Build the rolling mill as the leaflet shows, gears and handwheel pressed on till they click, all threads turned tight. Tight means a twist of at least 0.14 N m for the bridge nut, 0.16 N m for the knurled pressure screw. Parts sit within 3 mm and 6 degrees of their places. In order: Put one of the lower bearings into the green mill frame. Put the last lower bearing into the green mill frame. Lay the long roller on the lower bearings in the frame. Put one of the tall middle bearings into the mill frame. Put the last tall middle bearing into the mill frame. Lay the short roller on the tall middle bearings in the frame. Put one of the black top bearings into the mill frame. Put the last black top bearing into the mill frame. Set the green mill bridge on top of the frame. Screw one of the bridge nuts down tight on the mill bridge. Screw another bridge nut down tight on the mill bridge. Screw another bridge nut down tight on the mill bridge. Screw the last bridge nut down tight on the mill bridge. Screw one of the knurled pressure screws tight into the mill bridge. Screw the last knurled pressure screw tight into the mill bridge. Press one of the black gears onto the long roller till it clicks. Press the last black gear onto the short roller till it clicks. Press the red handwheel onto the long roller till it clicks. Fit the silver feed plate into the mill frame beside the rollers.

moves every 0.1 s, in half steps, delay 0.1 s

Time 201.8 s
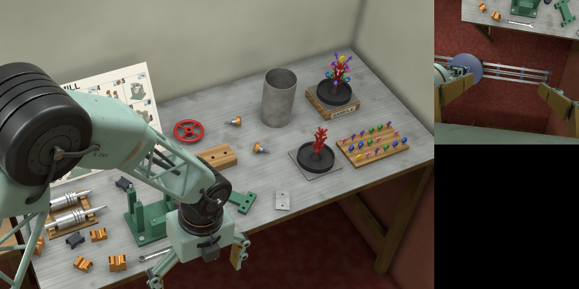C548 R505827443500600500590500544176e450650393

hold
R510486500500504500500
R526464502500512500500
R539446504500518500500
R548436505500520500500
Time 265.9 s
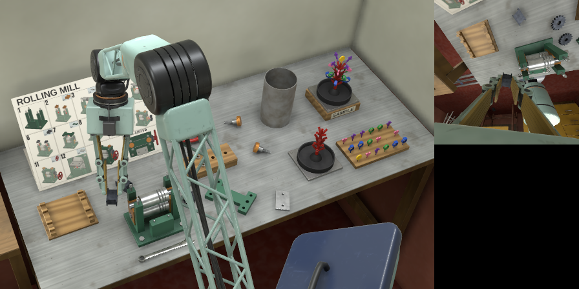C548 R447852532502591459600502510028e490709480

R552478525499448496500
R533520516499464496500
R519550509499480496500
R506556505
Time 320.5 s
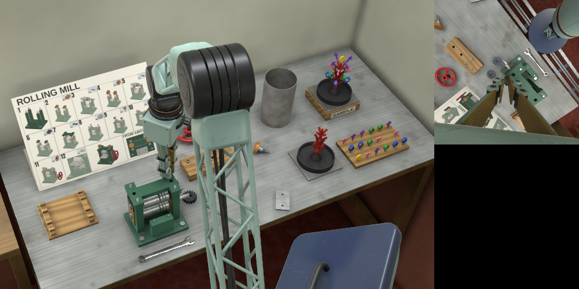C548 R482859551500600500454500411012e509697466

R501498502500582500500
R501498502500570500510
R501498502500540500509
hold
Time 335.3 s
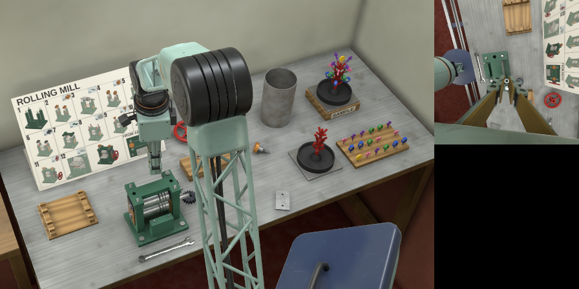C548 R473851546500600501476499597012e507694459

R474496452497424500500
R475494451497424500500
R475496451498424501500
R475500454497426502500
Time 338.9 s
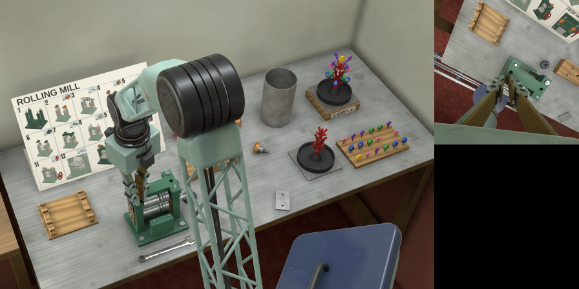C548 R463859526501600500573500568012e503692452

R497502502501580502500
R498502504501580502500
R498502504501580502500
R498502504501580502500
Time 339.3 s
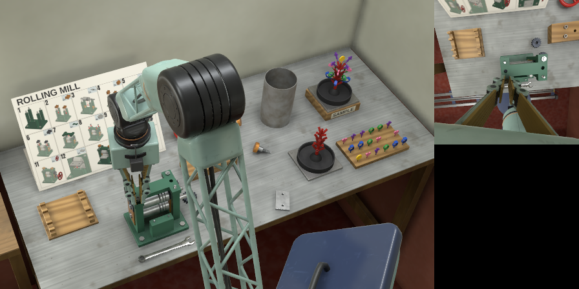C548 R463859526500600500599500514012e503692452

R498502504501580502500
R500502503501582502500
R500502503501582502500
R500502503500580500500
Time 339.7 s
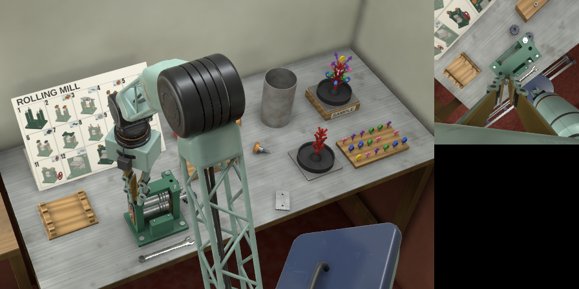C548 R463859526500600500589500455012e503692452

R500502503502580499500
R500502503502580499500
R500502503501580502500
R500502503501580502500
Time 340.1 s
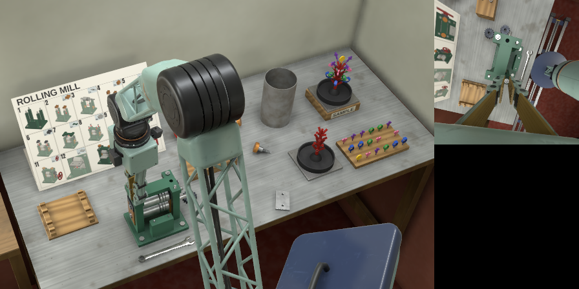C548 R462859526500600500548500412012e503692452

R500502503500580500500
R500502503500580500500
R501502502502580499500
R501502502502582499500
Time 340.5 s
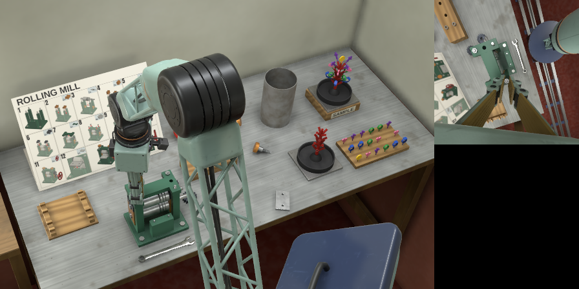C548 R462859526500600500489500401012e503692452

R501502502500582500500
R500502500501580502500
R500502500500576500510
R500502500500550500509
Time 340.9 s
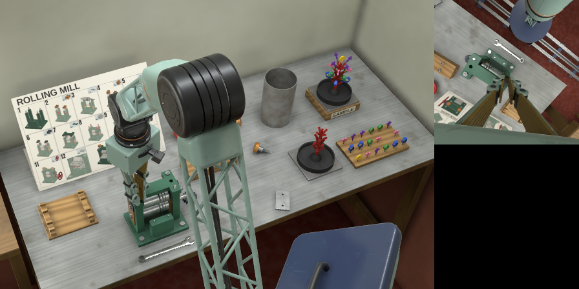C548 R463859526500600500434500425012e503692452

hold
hold
hold
R500498500500486500500
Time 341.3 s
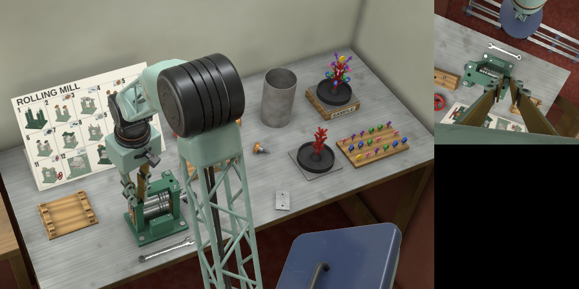C548 R463859526500600500424500435021e503692452

R500498500500468500500
R500498500500448500500
R500500500500430500500
R500500500500422500500
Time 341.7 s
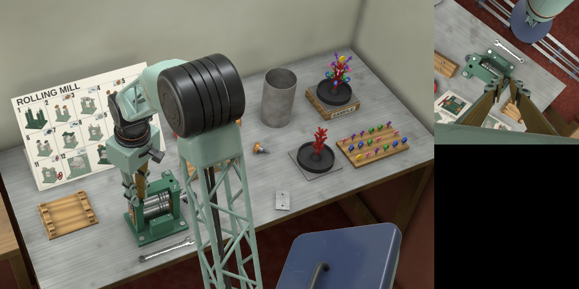C548 R462859526500600500446500416021e503692452

R500500500500422500500
R500500500500422500500
R500500500500422500500
R500500500500422500500
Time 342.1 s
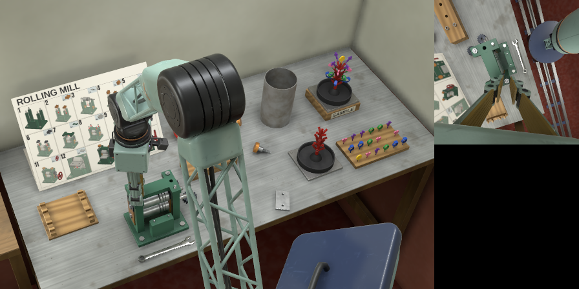C548 R462859526500600500504500400021e503692452

R500500500500422500500
R500500500500422500500
R500500500500422500500
R500500500500422500500
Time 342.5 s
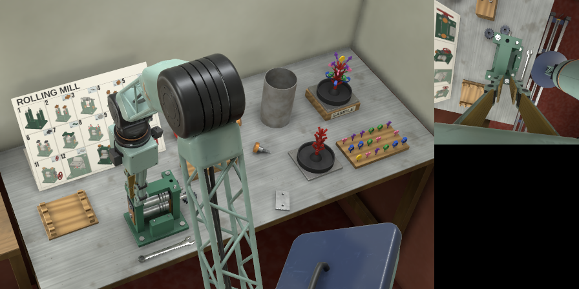C548 R462859526500600500560500420021e503692452

R501500502500422500500
R501500502500422500500
R500500500500422500500
R499500498500422500500
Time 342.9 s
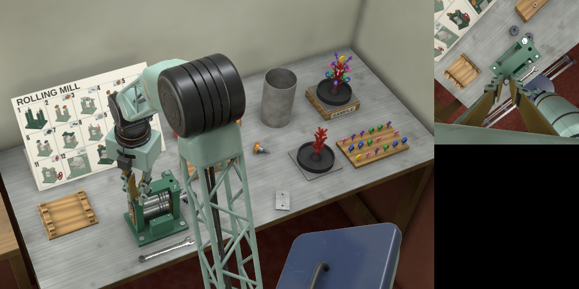C548 R463859527500600500595500468021e503692452

R500500500500422500500
R500500500500422500500
R500500500500422500500
R500500500500422500500
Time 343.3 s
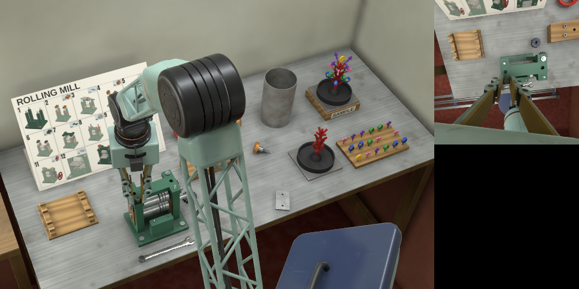C548 R463859527500600500596500527021e503692452

R500500500500422500500
R500500500500420500500
R500500500500420500500
R500500500500422500500
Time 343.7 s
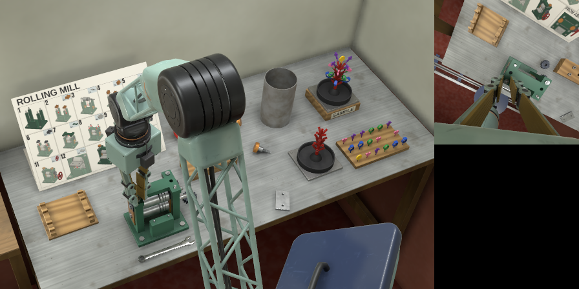C548 R463859527500600500564500577021e503692452

R500500500500422500500
R500500500500422500500
R500500500500422500500
R500500500500422500500
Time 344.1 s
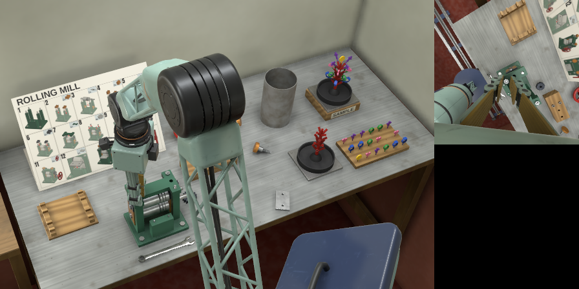C548 R463859527500600500509500600021e503692452

R500500500500422500500
R500500500500422500500
R500500500501422502500
R500500500501422502500
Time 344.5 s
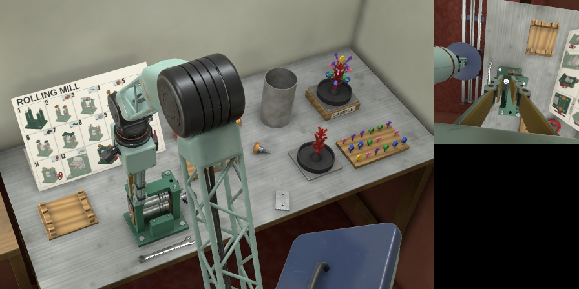C548 R462859527500600500451500587021e503692452

R500500500500422500500
R500500500502422499500
R500500500500428500500
R500500500500458500500
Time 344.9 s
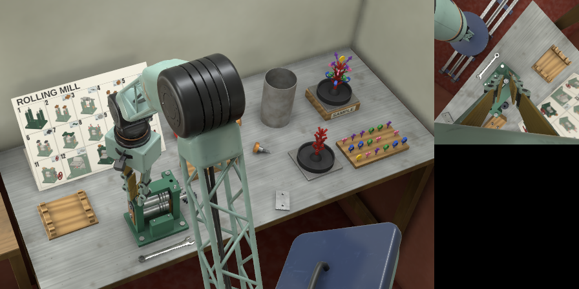C548 R463859526500600500411500545021e503692452

hold
hold
R500500500500502500487
R500500500500500500500
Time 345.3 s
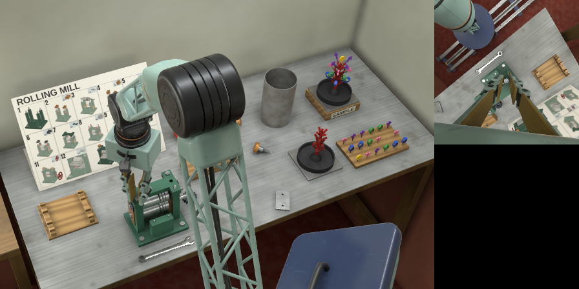C548 R462859527500600500406500534021e503692452

hold
hold
hold
hold
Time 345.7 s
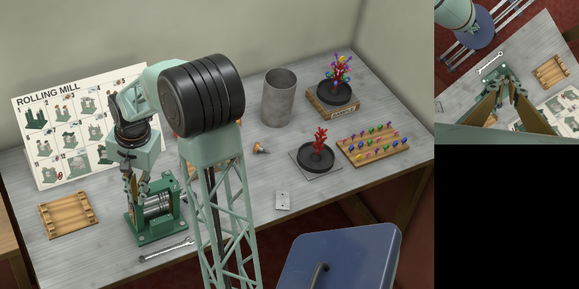C548 R463859526500600500406500533012e503692452

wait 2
R498500501500536500500
R498500501500570500500
R498500501501580502500
R498500501501580502500
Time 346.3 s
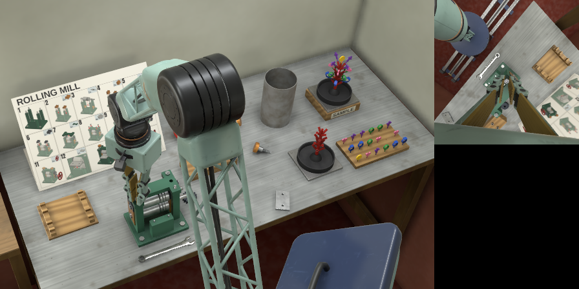C548 R463859526500600500418500557012e503692452

R498500501500582500500
R498500501500582500500
R498500501500582500500
R498500501501582502500
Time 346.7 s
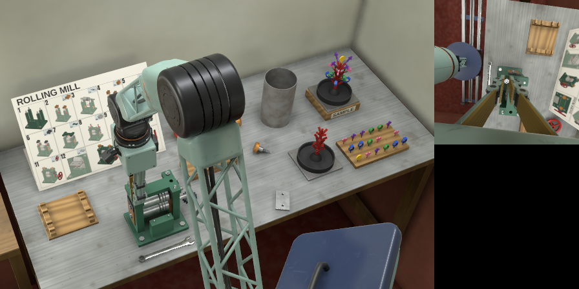C548 R463859526500600500465500594012e503692452

R498500501500582500500
R498498501500582500500
R498498501500582500500
R498498501501582502500
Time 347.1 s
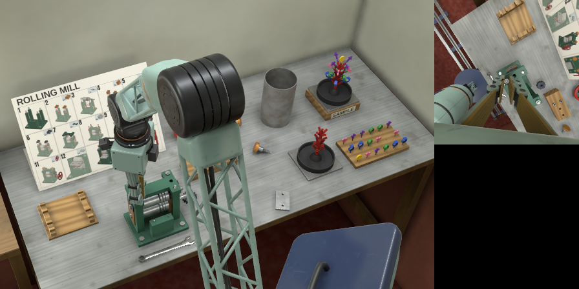C548 R463859526501600500526500596012e503692452

R498498501501582502500
R498498501501580502500
R498498501500582500500
R500498503500582500500
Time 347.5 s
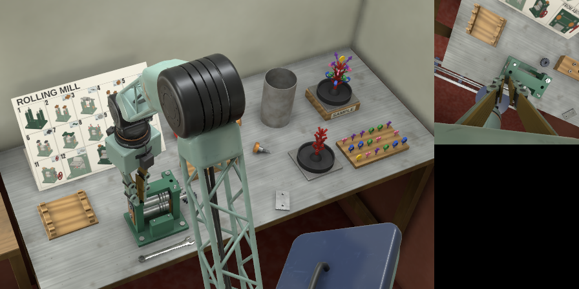C548 R463859526500600500577500563012e503692452

R500498503501580502500
R500498503501582502500
R498498501500582500500
R500498503500582500500
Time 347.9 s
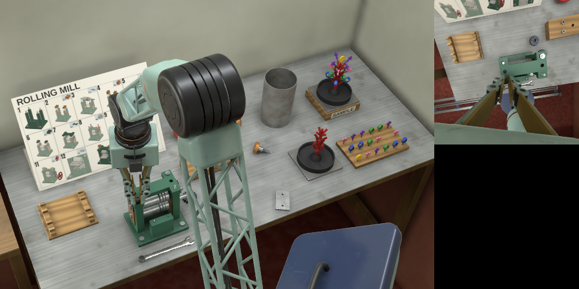C548 R463859526500600500600500506012e503692452

R500498503501580502500
R500498503500580500500
R500498503502582499500
R500498503502582499500
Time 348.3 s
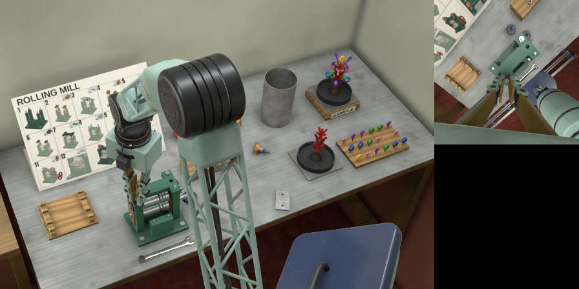C548 R463859526500600499585500447012e503692452

R500498503501582502500
R500498503501580502500
R500498503501580502500
R500498503500582500500
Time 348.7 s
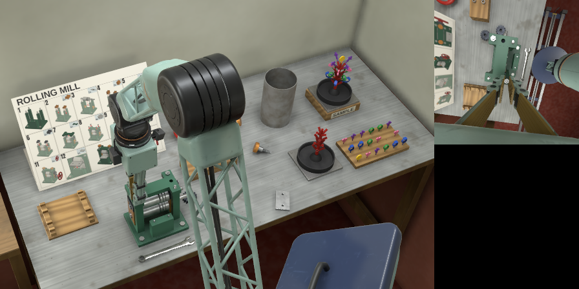C548 R463859526500600500539500408012e503692452

R500498503500582500500
R500498503502580499500
R500498503500582500500
R498498501500582500500
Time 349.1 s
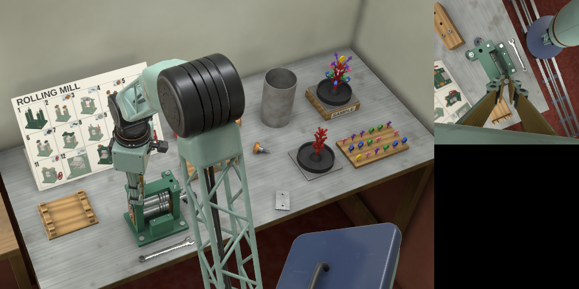C548 R463859526500600500478500402012e503692452

R498498501501582502500
R498498501503570500510
R500498503500540500509
R498498501500512500500
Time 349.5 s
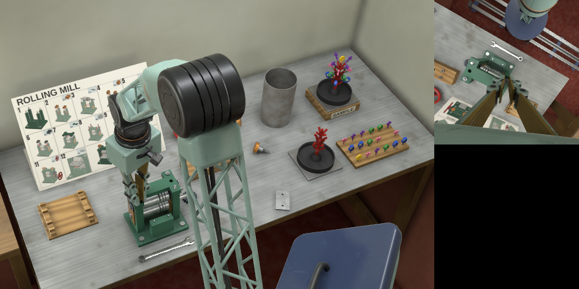C548 R463859526500600500427500432012e503692452

hold
R502500499500494500500
R501502502500480500500
R500502500500464500500
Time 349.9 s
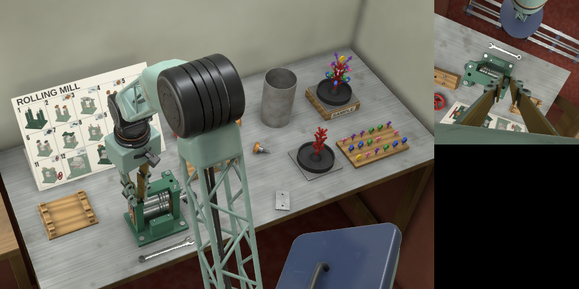C548 R463859527500600500424500434022e503692452

R499500498500442500500
R500500500500428500500
R500500500500422500500
R500500500500422500500
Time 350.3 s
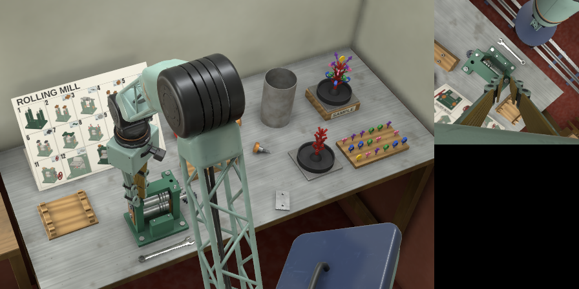C548 R462859527500600500456500410021e503692452

R500500500500422500500
R500500500500422500500
R500500500500422500500
R500500500500420500500
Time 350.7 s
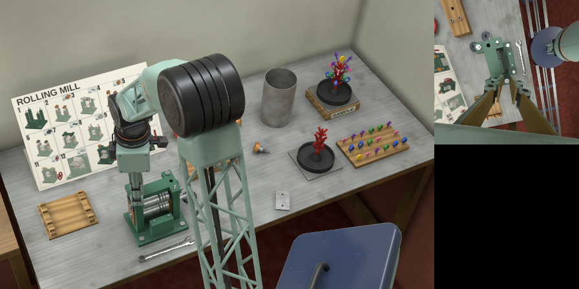C548 R462859527500600500515500401021e503692452

R500500500500422500500
R500500500500422500500
R500500500500422500500
R500500500500422500500
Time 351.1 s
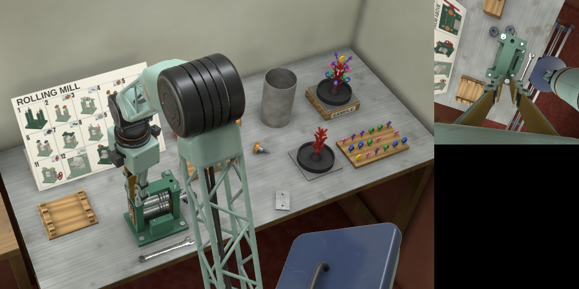C548 R462859527500600500569500427021e503692452

R500500500500422500500
R500500500500422500500
R500500500500422500500
R500500500500420500500
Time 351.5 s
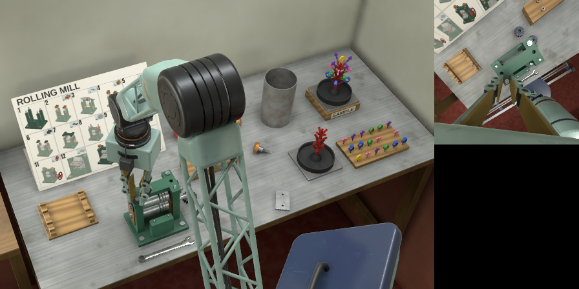C548 R462859527500600500598500479021e503692452

R500500500502420499500
R500500500502422499500
R500500500500422500500
R501500502500422500500
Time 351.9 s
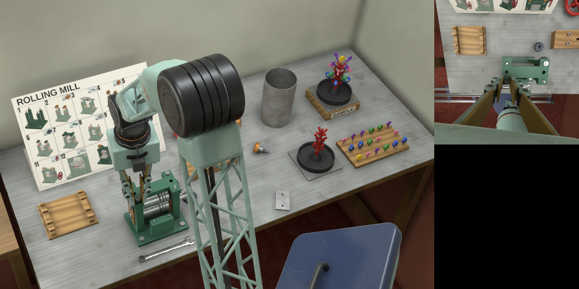C548 R462859526500600500592500539021e503692452

R500500500500422500500
R500500500500422500500
R500500500500422500500
R500500500500422500500
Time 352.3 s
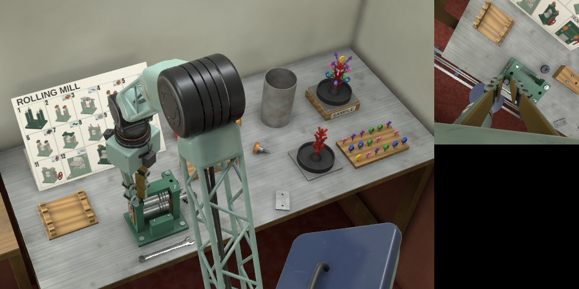C548 R462859527500600500554500584021e503692452

R500500500500422500500
R500500500500422500500
R500500500500422500500
R500500500502422499500
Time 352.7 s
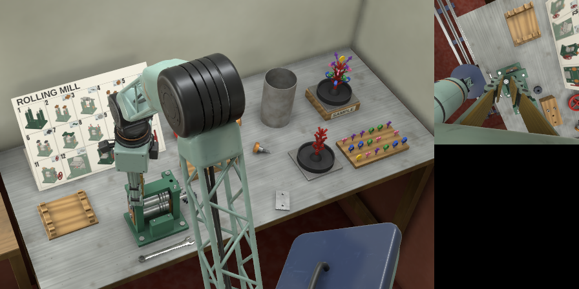C548 R462859527500600500497500600021e503692452

R500500500500422500500
R500500500500422500500
R501500502500422500500
R499500498500422500500
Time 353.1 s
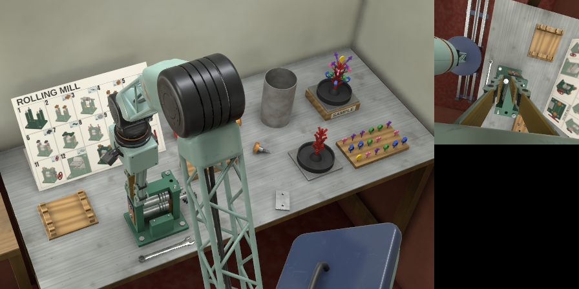C548 R463859527500600500441500581021e503692452

R500500500500422500500
R500500500500436500500
R500500500500468500500
R500500500500492500500
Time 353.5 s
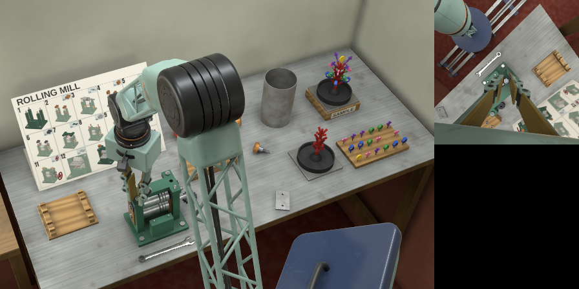C548 R462859527500600500407500537021e503692452

hold
R500500500500502500486
hold
hold
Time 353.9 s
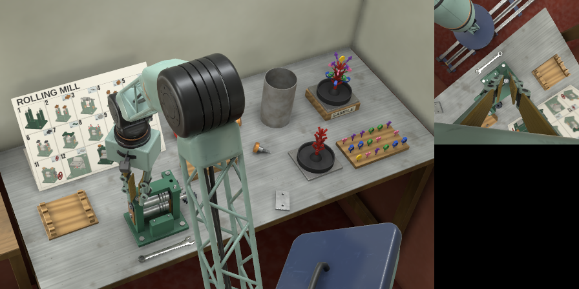C548 R462859527500600500406500534021e503692452

hold
hold
hold
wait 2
R498500501500534500500
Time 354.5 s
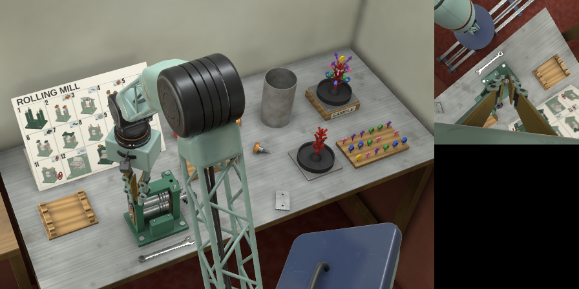C548 R463859526500600500406500534012e503692452

R498500501500568500500
R498500501501580502500
R498500501500582500500
R498500501500582500500
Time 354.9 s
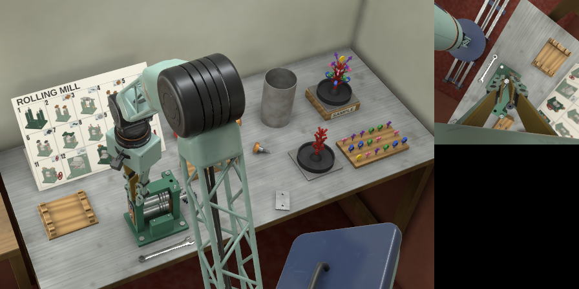C548 R463859526500600500427500568012e503692452

R498500501500582500500
R498500501501582502500
R498500501500582500500
R498500501500582500500
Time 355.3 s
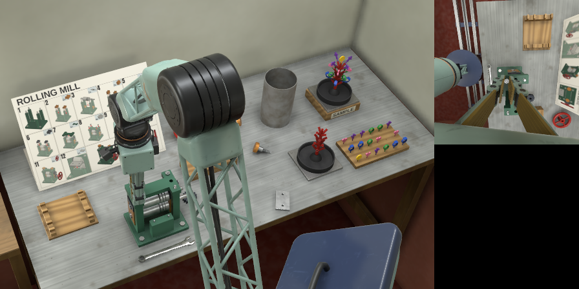C548 R463859526500600500480500598012e503692452

R498500501500582500500
R498498501501582502500
R498498501501582502500
R497498502500580500500
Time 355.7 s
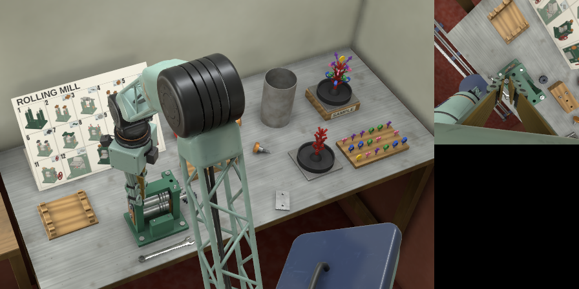C548 R463859526500600500541500591012e503692452

R497498502500580500500
R497498502501582502500
R500498503501582502500
R500498503501582502500
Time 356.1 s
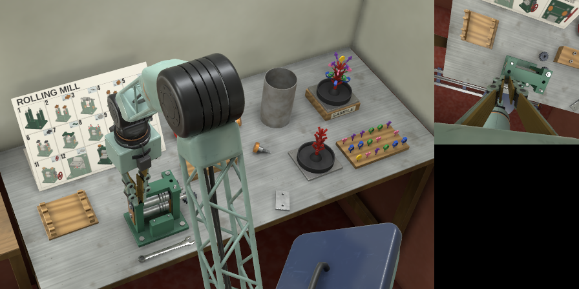C548 R463859526500600500586500550012e503692452

R500498503501582502500
R498498501500582500500
R498498504500580500500
R500498503500580500500
